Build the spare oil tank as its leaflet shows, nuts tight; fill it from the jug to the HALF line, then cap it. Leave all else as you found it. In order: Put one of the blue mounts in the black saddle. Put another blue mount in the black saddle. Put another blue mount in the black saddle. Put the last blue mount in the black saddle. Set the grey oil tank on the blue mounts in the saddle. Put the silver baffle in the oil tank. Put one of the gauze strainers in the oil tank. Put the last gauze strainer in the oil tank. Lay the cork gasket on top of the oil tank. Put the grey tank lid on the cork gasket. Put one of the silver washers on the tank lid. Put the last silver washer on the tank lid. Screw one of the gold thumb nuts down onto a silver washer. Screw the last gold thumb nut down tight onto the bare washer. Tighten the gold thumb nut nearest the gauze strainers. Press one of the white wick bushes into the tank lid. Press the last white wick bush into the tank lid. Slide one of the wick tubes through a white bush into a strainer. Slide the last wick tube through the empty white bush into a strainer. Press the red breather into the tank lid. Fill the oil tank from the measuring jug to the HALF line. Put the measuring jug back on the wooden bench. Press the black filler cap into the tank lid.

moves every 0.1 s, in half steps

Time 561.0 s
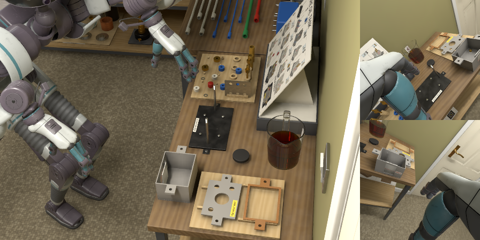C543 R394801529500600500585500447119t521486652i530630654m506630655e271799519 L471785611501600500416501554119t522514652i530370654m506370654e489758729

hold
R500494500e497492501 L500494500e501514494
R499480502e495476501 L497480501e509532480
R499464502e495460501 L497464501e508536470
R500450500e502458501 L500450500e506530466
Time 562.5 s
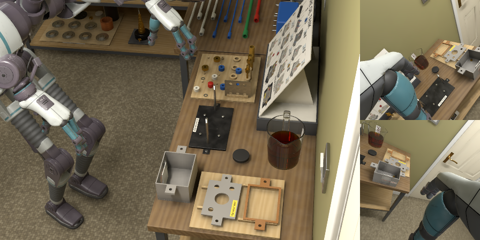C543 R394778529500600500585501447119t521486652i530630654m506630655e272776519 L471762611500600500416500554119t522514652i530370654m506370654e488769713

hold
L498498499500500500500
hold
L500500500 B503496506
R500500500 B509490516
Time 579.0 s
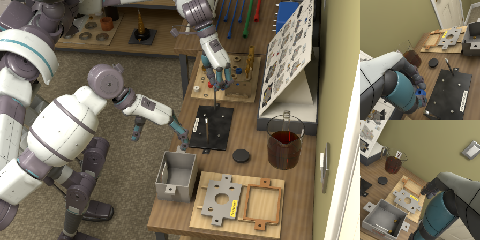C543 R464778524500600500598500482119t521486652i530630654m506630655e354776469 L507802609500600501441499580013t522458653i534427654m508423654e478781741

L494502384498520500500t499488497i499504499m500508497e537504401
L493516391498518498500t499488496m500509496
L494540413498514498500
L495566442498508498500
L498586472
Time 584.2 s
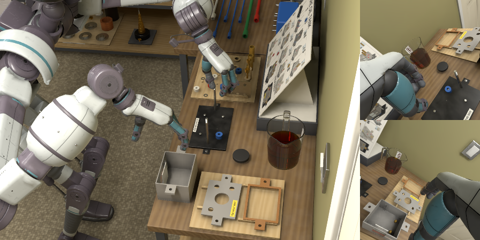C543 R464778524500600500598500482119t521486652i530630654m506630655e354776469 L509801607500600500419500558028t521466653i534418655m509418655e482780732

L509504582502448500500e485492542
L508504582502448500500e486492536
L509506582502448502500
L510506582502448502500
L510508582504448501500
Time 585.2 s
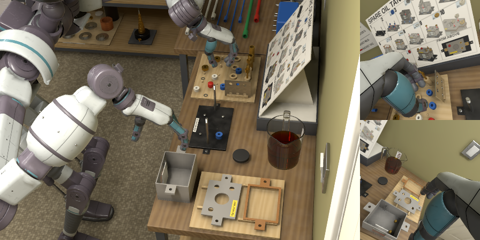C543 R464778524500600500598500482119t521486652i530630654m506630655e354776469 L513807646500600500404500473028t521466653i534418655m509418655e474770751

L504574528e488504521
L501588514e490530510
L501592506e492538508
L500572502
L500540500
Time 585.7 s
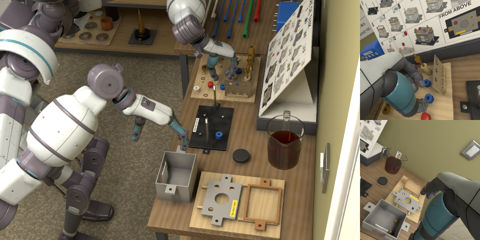C543 R464778524500600500598500482119t521486652i530630654m506630655e354776469 L513827650499600501405500468028t521466653i534418655m509418655e472776754

L500512500
hold
hold
L500500500
hold
L500510498
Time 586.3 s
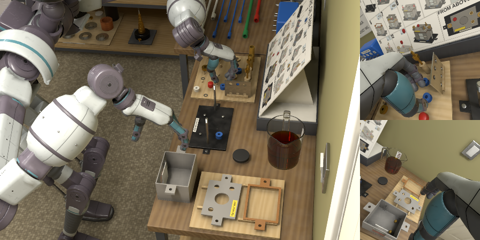C543 R464778524500600500598500482119t521486652i530630654m506630655e354776469 L513828650500600501405500468028t521466653i534418655m509418655e472777754

L500524498500498498500
L500534498
L500536500
L500530500
L500520500
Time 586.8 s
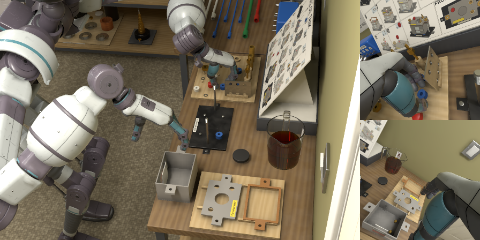C543 R464778524500600500598500482119t521486652i530630654m506630655e354776469 L513836650500600501406500467028t521466653i534418655m509418655e471781754

hold
L500502500
Lt500498500i500502500m500502500
Lt500495500i500505500m500505500
Li500505500m500505500
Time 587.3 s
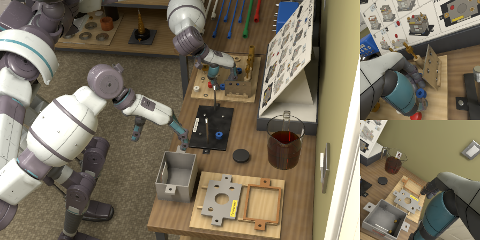C543 R464778524500600500598500482119t521486652i530630654m506630655e354776469 L513837650501600500406501467022t521463653i534421655m509421655e471781754

Lt500496500i500505500m500505500
Lt500496500i500505500m500505500
Lt500499500i500505500m500506500
Lt500498499i500501499m500502499
Lt501491498i499503499m500503498
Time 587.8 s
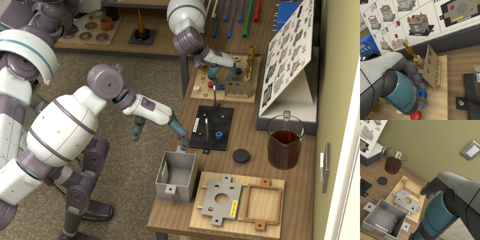C543 R464778524500600500598500482119t521486652i530630654m506630655e354776469 L513837650501600500406501467016t521462654i534426655m509426655e471781754

Lt502484495i499505498m499505497
Lt502483495i499507498m499506497
L500496500t501484495i498509497m499507497
L500474500m500507497e502484502
L500454500t502486496e503474503
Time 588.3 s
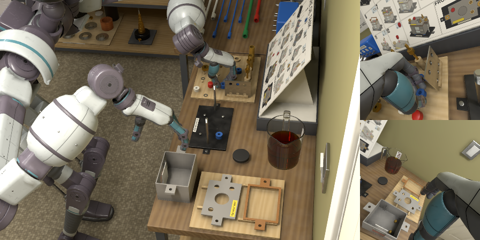C543 R464778524500600500598500482119t521486652i530630654m506630655e354776469 L514834650501600500406501467012t521458652i534425655m509426654e471780754

L500458500e502478502
L500478500
hold
hold
hold
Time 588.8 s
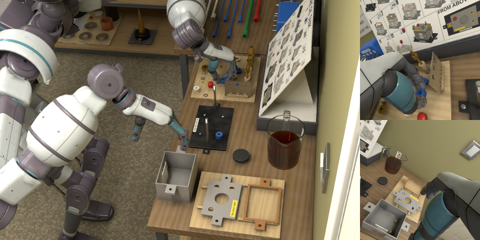C543 R464778524500600500598500482119t521486652i530630654m506630655e354776469 L514829650500600500406501467012t521458653i534425655m509426654e472777754

hold
L500454500
L500410498e508456498
L495386487e514440491
L487396472e521416475
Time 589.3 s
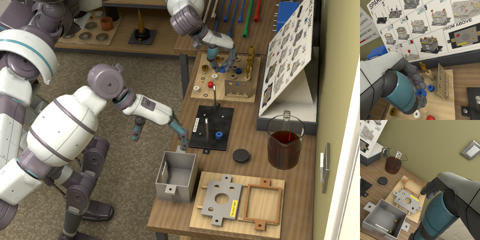C543 R464778524500600500598500482119t521486652i530630654m506630655e354776469 L513813648501600500406501467012t521458653i534425655m509426654e473770753

L478422441e531398448
L468450415e536384424
Re498496500 L462478398e535388404
L461486394e530392397
L459494394e527422393
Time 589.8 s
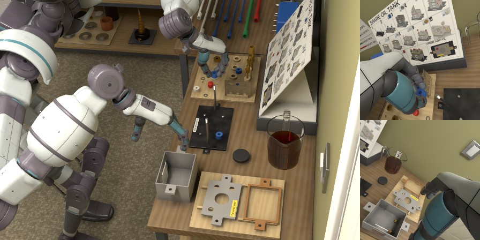C543 R464778524500600500598500482119t521486652i530630654m506630655e354776469 L504803626501600500406501467012t521458653i534425655m509426654e481743733

L460494396e520432391
L458496397e518454389
L460494396498502500500e509452385
L459502394e503452387
L461514400e502470391
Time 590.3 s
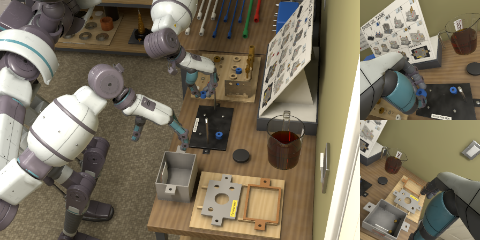C543 R464778524500600500598500482119t521486652i530630654m506630655e354776469 L494803599500600500405500468012t521458653i534425655m509426654e485729704

L468540423
L480568449
L493586477e512548464
L499590494e510546479
Re500500500 L500590502
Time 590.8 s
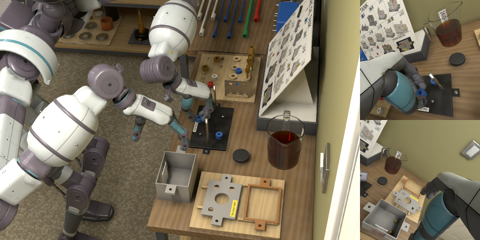C543 R464778524500600500598500482119t521486652i530630654m506630655e354776469 L491822590500600500405500468012t521458653i534425655m509426654e487736688

L498588500i498510497m500506498
L500558498
L498534500
L502508500
L500504502
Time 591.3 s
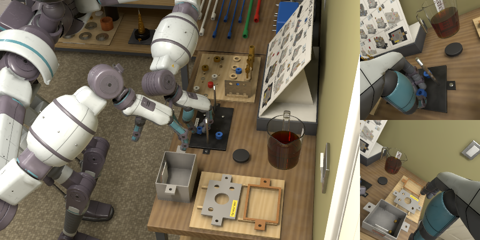C543 R464778524500600500598500482119t521486652i530630654m506630655e354776469 L491833589500600500405500468012t521459653i534426655m509426654e488744686

hold
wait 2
L502504500500498500500
L502508500
L502510500
L502508500502500500500
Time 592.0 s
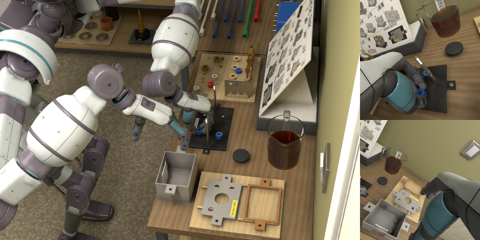C543 R464778524500600500598500482119t521486652i530630654m506630655e354776469 L491834589500600499406500467012t521459653i534426655m509426654e488745686

L502508500
L500510500
L500512500
L500514500
L500512500
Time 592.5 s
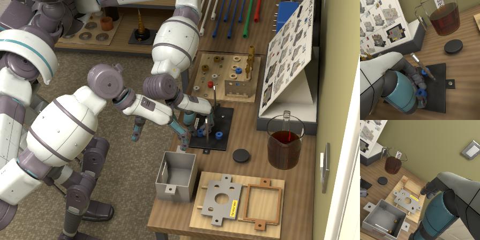C543 R464778524500600500598500482119t521486652i530630654m506630655e354776469 L491837589500600500406500467012t521459653i534426655m509426654e489747685

L500510500
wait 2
L500506500
hold
Lt502489497i499507497m500504498
Lt501496499i500503499m500501499
Lt500501500i500499500m500499500
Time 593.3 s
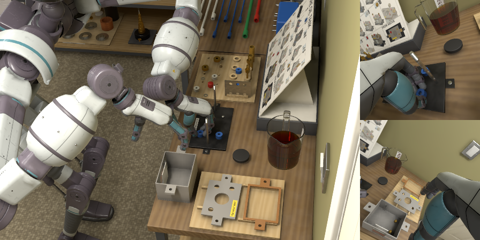C543 R464778524500600500598500482119t521486652i530630654m506630655e354776469 L491837589500600500406500467013t521459653i534426654m509426654e489747685

hold
Lt500501500i499499500m500499500
Lt500501500i500499500m500499500
Lt500503500i500497500m500497500
Lt500508500i500492500m500492500
Lt501509500i500491500m500491500
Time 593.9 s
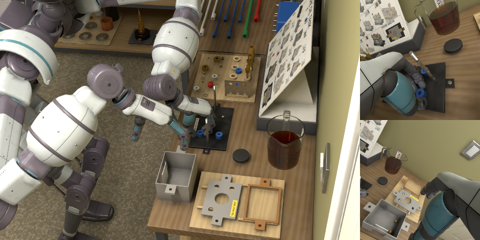C543 R464778524500600500598500482119t521486652i530630654m506630655e354776469 L491837589500600500406500467023t521463652i534421654m509419654e489747685

Lt501509501i500492500m500495500
L500498500t501507501i500494500m500500501
L500460500t500503501i500497500m500501500e497472505
L500416500t500496500i500501500e492446512
L500388500t501487498i500505499m500503498e489434517
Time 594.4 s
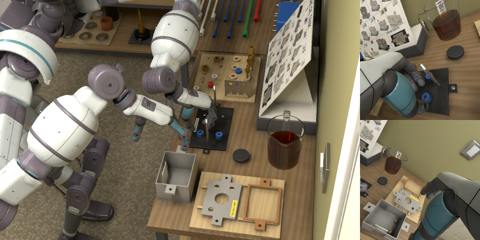C543 R464778524500600500598500482119t521486652i530630654m506630655e354776469 L491830589500600500406500467033t522469653i534414654m509417654e488742686

L498386502t500499500i500499500m500501500e488436517
L504392509t499502501i500501501m500500501e487440525
L513398522t499502501i500499501m500499501e486442536
L530428551496496499500t500493499i500503500m500502499e489464568
L543460578491492498500t500498500i500502500m500503500e491488594
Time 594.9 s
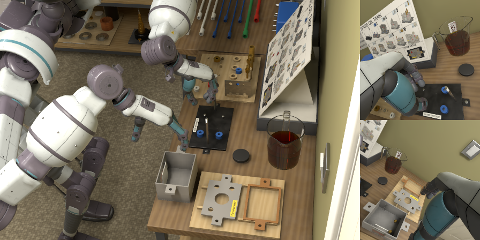C543 R464778524500600501598500482119t521486652i530630654m506630655e354776469 L495803596501600498406501465024t522462653i534417654m509419654e485728696

L553488597491492496500t500497500i500505500m500504500e491504613
L556504602491492498500e487512612
L556512600491492498500t500501500i500502500m501500500e483518613
L553512599493492495500t500495499i500502499m500503499e478520612
L553510599493492495500t500500501i500501500m500501500e473520607
